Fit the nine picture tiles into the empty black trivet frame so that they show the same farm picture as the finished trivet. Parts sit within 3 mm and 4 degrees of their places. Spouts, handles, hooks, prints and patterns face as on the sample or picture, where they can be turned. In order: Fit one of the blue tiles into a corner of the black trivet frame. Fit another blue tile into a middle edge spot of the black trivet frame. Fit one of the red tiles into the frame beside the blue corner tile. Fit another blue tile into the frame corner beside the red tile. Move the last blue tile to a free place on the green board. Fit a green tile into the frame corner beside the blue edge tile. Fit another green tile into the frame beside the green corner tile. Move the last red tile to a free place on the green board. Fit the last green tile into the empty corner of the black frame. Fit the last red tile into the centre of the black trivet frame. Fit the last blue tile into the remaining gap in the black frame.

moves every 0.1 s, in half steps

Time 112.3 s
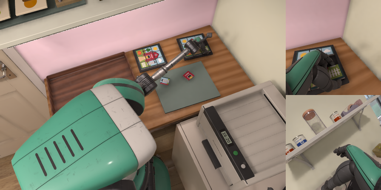C560 R590678265555515582582474449096t515488623i521606624m504606625r487607622l472604602e488743228 L570765479561579508522493403031t516486624i515424625m507455563r490457556l478458551e483727394

L498472495m500501506r500504504l501503503
L491470484501496498500t499505500m500502507r500501505l500501504
L480474467501492498500m500501507r500501503l500501503
L465484443503484497500r500499504l501501506
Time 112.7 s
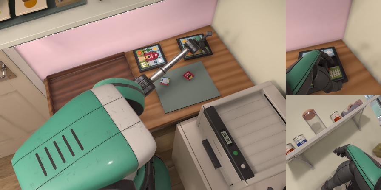C560 R590678265555515582582474449096t515488623i521606624m504606625r487607622l472604602e488743228 L568759476561579510525493403041t515492624i515415625m507457571r490459560l478460554e479730392

L451492423506478496500m500499503e446550444
L442500407506474496500r500499503e442552430
L438502401506472496500r500500502e445546421
L438508399506472496500m500500501e450540414
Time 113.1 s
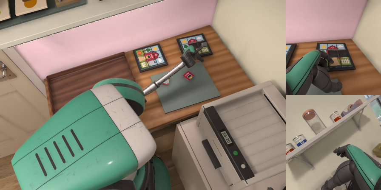C560 R590678265555515582582474449096t515488623i521606624m504606625r487607622l472604602e489743228 L556758458560576524542496409041t515492624i515415625m507456574r490458564l479461559e468740378

L438510399506470496500r500501501e443528427
L438512401506470496500r500501501e431512456
L439512404508472496500e429502473
L447514415507476498500r500501501e440498485
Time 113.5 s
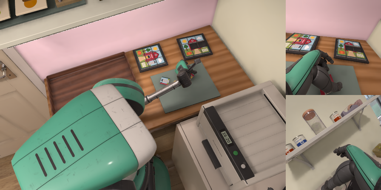C560 R590678265555515582582474449096t515488623i521606624m504606625r487607622l472604602e488743228 L542760438556572540560498420041t515492624i515415625m507456574r490459565l479461559e454744367

L459514430504480499500e456494497
L474510455503488499500e474494501
L487508478502494501500e488498498
L494506492e497500497
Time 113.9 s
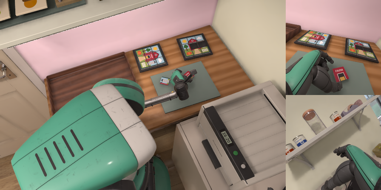C560 R590678265555515582582474449096t515488623i521606624m504606625r487607622l472604602e488743228 L536762428552571548568500426041t515492624i515415625m507456574r490460566l479461559e447743366

L499502497
L500500500498500499500
hold
hold
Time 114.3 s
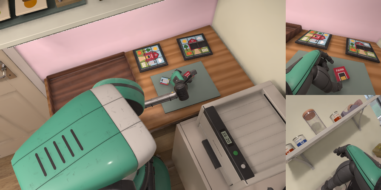C560 R590678265555515582582474449096t515488623i521606624m504606625r487607622l472604602e488743228 L536762428552571548568500427041t515492624i515415625m507456574r490460566l479461559e447743366

L505502504
L510506508
L511510510500498500500
L509514510
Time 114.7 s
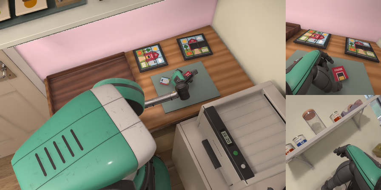C560 R590678265555515582582474449096t515488623i521606624m504606625r487607622l472604602e488743228 L537763429552571548568500427041t515492624i515415625m507456574r490460566l479461559e449743367

L506516506
L503516503t500497500i500503500
L502512501t500495500i500505500
L500508500i500505500
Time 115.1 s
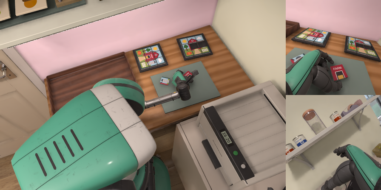C560 R590678265555515582582474449096t515488623i521606624m504606625r487607622l472604602e488743228 L538766430551571548569500427038t515490624i515418625m507456574r490460566l479461559e450743366

Lt500496500i500505500
Lt500496500i500505500
L500500500i500505500
Lt500496500i500505500
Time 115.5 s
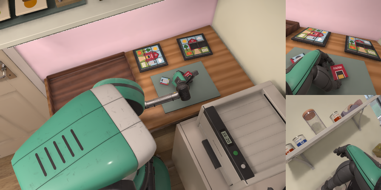C560 R590678265555515582582474449096t515488623i521606624m504606625r487607622l472604602e488743228 L538767430551571548569500427030t515485624i515424625m507456574r490460566l479461559e450743366

Lt500496500i500505500
Lt501497500i501503500
Lt501492499i501508498m500500498r500499498l500499498
Lt501487498i501512497m500500497r500500497l501500497
L500498500m500500497r500500497l501500497
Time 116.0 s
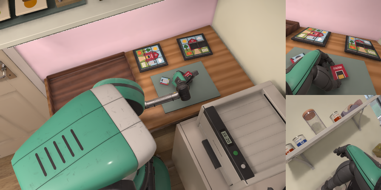C560 R590678265555515582582474449096t515488623i521606624m504606625r487607622l472604602e488743228 L538767430551571548569500427027t515484624i515426625m507456572r490460564l479461557e450744366

L500492500t501486498i502513498m500500497r500500497l501500497
L500482500i502513498m500500497r500500497
L500472500m500500497r500500497l500500498
L501466503m500500497r500500497l500500498e502498513
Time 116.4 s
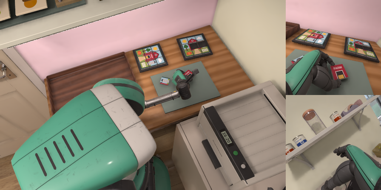C560 R590678265555515582582474449096t515488623i521606624m504606625r487607622l472604602e488743228 L538763430552571548568499427027t515484624i516426625m507456568r490460560l479461554e451744367

L505464517499504502500
L508466537497510503500t501487498m500500497r500499497l500499498
L513476564494516506500
L518486587493522508500m500500497
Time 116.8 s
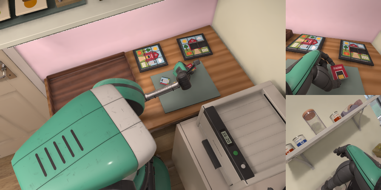C560 R590678265555515582582474449096t515488623i521606624m504606625r487607622l472604602e489743228 L541757440553574541562500421027t515484624i516426625m507456565r490459557l479460552e452742373

L521494603492526510500e512474568
L522496610493528513500m500499498r499499499l500499499e515466576
L523500612493530514500e522460574
L523502612493530514500e528456571
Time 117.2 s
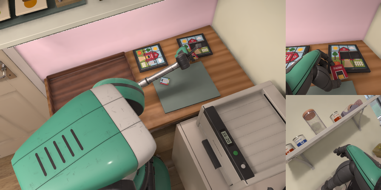C560 R590678265555515582582474449096t515488623i521606624m504606625r487607622l472604602e488743228 L545758459553580528547500412028t515484624i515426625m507455563r490459557l478459551e456736387

L522504612493528513500r500498499e532452571
L523506608495528513500
L519506594498524512500
L515506576499520510500
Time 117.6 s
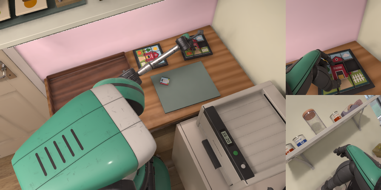C560 R590678265555515582582474449096t515488623i521606624m504606625r487607622l472604602e488743228 L551759481549586514528500404028t515484624i516426625m507455563r490457556l478459551e464725401

L508504550498512506500
L504502525499506502500
L501502509
L499502502502500501500
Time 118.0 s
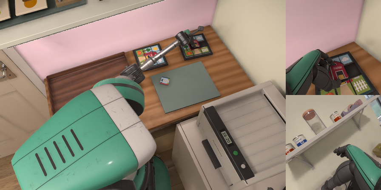C560 R590678265555515582582474449096t515488623i521606624m504606625r487607622l472604602e488743228 L552760488547588510522499402028t515484624i515426625m507455563r490457556l478459551e468721404

hold
hold
L500502500
L502506501
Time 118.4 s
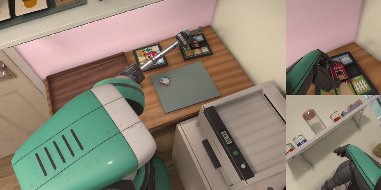C560 R590678265555515582582474449096t515488623i521606624m504606625r487607622l472604602e488743228 L552761488547588511522500402028t515484624i515426625m507455563r490457556l478459551e468721404

L503510499
L503512499498500499500
L500514500
L500512500
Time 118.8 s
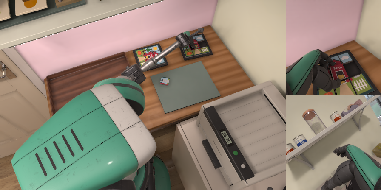C560 R590678265555515582582474449096t515488623i521606624m504606625r487607622l472604602e488743228 L552764488547588510522499402028t515484624i515426625m507455563r490457556l478459551e469722404

L498508499
L500504500
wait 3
Lt500493499i500506499
Lt499500500i500501500
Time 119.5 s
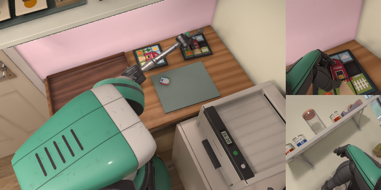C560 R590678265555515582582474449096t515488623i521606624m504606625r487607622l472604602e488743228 L552765488547588510522499402028t515484624i515426625m507455563r490457556l478459551e470722403

Lt500501500i500499500
Lt500502500i500498500
Lt500502500i500498500
Lt500503500i500498500
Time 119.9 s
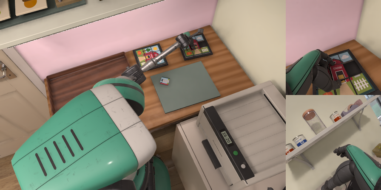C560 R590678265555515582582474449096t515488623i521606624m504606625r487607622l472604602e488743228 L552765488547588510522499402031t514486624i515423625m507455563r490457556l478459551e470722403

Li500496500m500501503r500501502l500501502
Li500496500m500501506r500503503l501503503
Lr500501505l500502505
Lt501500500m500500506r500501503
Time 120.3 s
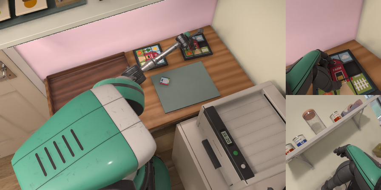C560 R590678265555515582582474449096t515488623i521606624m504606625r487607622l472604602e488743228 L552764488547588510522499402035t514488624i515419625m507456568r490459559l479461554e470722404

L498496499t501503500i500496500m500500506l500500502
L498492499i500496500r500501505l501500502
L500486500t500503500
L501480498l501500502
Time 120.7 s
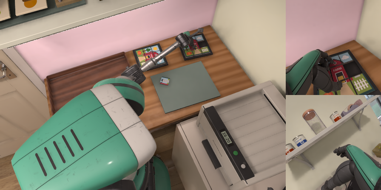C560 R590678265555515582582474449096t515488623i521606624m504606625r487607622l472604602e488743228 L552763488547588510522499402039t515491624i515416625m507456574r490460564l479461557e469722404

L496476492500496500500r500500502l500500502
L488478481501492498500
L476484462501486496500e466520483
L464494440502476494500e454532469
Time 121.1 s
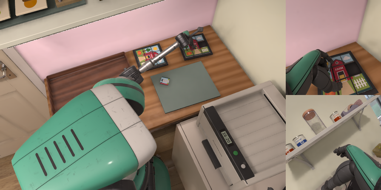C560 R590678265555515582582474449096t515488623i521606624m504606625r487607622l472604602e488743228 L550759484548587513528499404041t515492624i515415625m507456574r490460566l478461559e465724402

L454498426503470492500
L449502418503466492500
L446502415503464492500
L446504413505464493500
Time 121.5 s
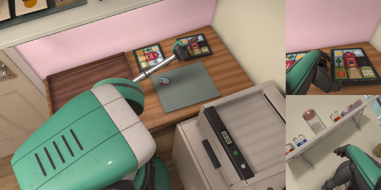C560 R590678265555515582582474449096t515488623i521606624m504606625r487607622l472604602e488743228 L540758470548584525547500412041t515492624i515415625m507456574r490460566l478461559e455733391

L446502415505464493500e466534441
L446502413506464494500e470528442
L448504413506464494500e473524439
L448504413506464494500e478520437
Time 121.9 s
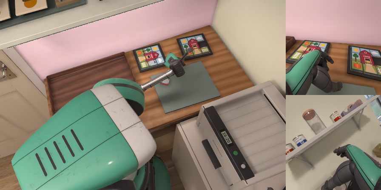C560 R590678265555515582582474449096t515488623i521606624m504606625r487607622l472604602e489743228 L527758450543579543571500429041t515492624i515415625m507456574r490460566l478461559e449739378

L448506413506464494500e482518438
L451510412508464494500e484516439
L450512414508464496500e485514440
L450512414508464496500e487510440
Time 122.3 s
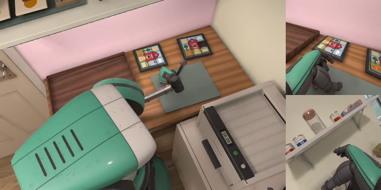C560 R590678265555515582582474449096t515488623i521606624m504606625r487607622l472604602e488743228 L515759433533575557587500450041t515492624i515415625m507456574r490460566l478461559e444743365

L454512422508466496500e490506445
L462512433507470498500e493504455
L473512450504480499500
L485510471503488499500
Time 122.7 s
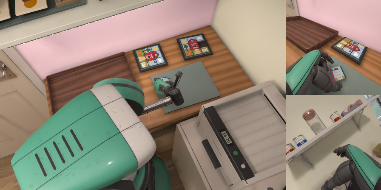C560 R590678265555515582582474449096t515488623i521606624m504606625r487607622l472604602e488743228 L506761419522571567595500469041t515492624i515415625m507456574r490460566l478461559e442743355

L494506487
hold
L500500500
hold
hold
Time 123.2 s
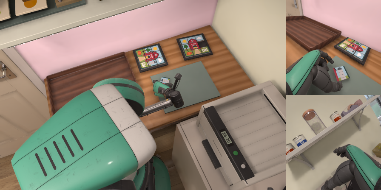C560 R590678265555515582582474449096t515488623i521606624m504606625r487607622l472604602e488743228 L505762418521571568596500471041t515492624i515415625m507456574r490460566l478461559e442743354

L502502505
L504506512500498500500
L505510515
L503514514
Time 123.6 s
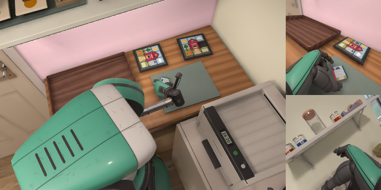C560 R590678265555515582582474449096t515488623i521606624m504606625r487607622l472604602e488743228 L506763420520571568596500472041t515492624i515415625m507456574r490460566l478461559e443744355

L501514509
L501514504t500497500i500503500
L499512502t500495500i500505500
L500508500t500495500i500505500
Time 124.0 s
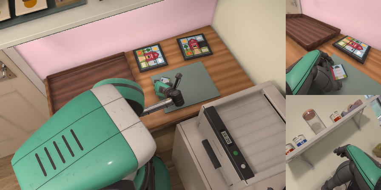C560 R590678265555515582582474449096t515488623i521606624m504606625r487607622l472604602e488743228 L506766421520571568596500472036t515489624i515419625m507456574r490460566l478461559e443744354

Lt500496500i500505500
Lt500496500i500505500
Li500505500
Lt500496500i500505500
Lt500501500i500500501
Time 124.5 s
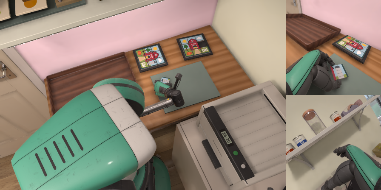C560 R590678265555515582582474449096t515488623i521606624m504606625r487607622l472604602e488743228 L506767421520571568596500472029t515485624i515425625m507456574r490460566l478461559e443744354

Lt500495500i500504500r500500499
Lt501490499i501509498m500500497r500500497l501499498
Lt501487498i501513497
Lm500500497r500500497l501499497
L500492500t500486498i501513498m500500497r500500497
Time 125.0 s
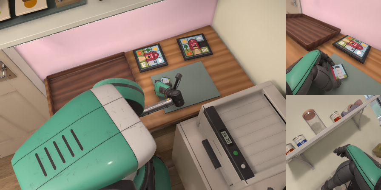C560 R590678265555515582582474449096t515488623i521606624m504606625r487607622l472604602e488743228 L506767421520571568596500472027t515483624i515426625m507456571r490460563l479460557e443744354

L500484500m500500497r500500497l500500498
L500474500m500500497r500500497l500500498
L503466503m500500497r500500497l500500498
L510464514498506499500e507500522
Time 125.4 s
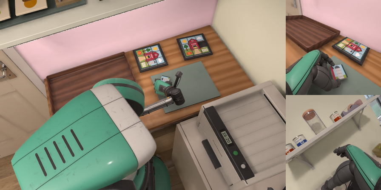C560 R590678265555515582582474449096t515488623i521606624m504606625r487607622l472604602e488743228 L506762421520571568596500472027t514483624i515426625m507456567r490460560l479460554e444744355

L520468526497512501500t502487498m500500497r500499497l500499498e509498533
L536480547495520502500e515498541
L550488567493528502500e521496548
L559494578492532504500m500499498r499499499l500499498e525494554
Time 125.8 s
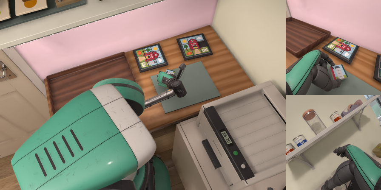C560 R590678265555515582582474449096t515488623i521606624m504606625r487607622l472604602e488743228 L514757430528573562591500459027t515483624i515426625m507456564r490459557l478459552e447744363

L562496582492536504500e526490558
L563496584492536506500e527486561
L565496585492536506500t501486498r500498499e529484561
L565496585494538506500e532480560
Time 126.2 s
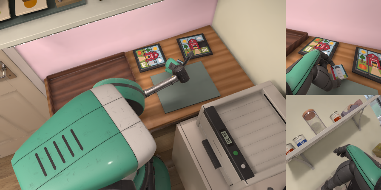C560 R590678265555515582582474449096t515488623i521606624m504606625r487607622l472604602e488743228 L528757447539578548578500437027t515483624i515426625m507455563r490458556l478458551e454741376

L565498585494538506500e532476560
L565496585494536506500e533470561
L565498585494536506500e538464560
L567500586495538507500e542460560
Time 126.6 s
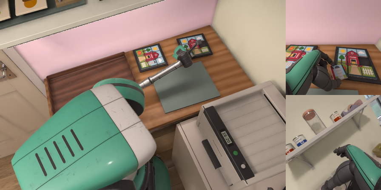C560 R590678265555515582582474449096t515488623i521606624m504606625r487607622l472604602e488743228 L543757465546583533558500419027t515483624i515426625m507455563r490457556l478458550e462735389

L567504586495538507500e547456557
L568506584495536507500e555452554
L564506582497534508500e561446549
L555508573498530506500
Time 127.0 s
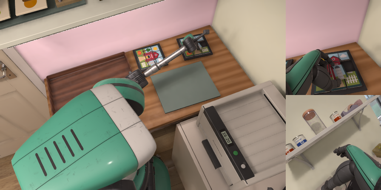C560 R590678265555515582582474449096t515488623i521606624m504606625r487607622l472604602e489743228 L558759482548586517535500406027t515483624i515426625m507455563r490457556l478458550e474724401

L543508558498526506500
L528506535501516504500
L512502519502508501500t500487498
L504502506
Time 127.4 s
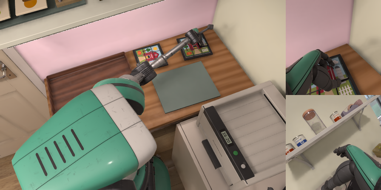C560 R590678265555515582582474449096t515488623i521606624m504606625r487607622l472604602e489743228 L564760490547588511522500403027t515483624i515426625m507455563r490457556l478458550e483717404

hold
hold
hold
L502504501500500494500
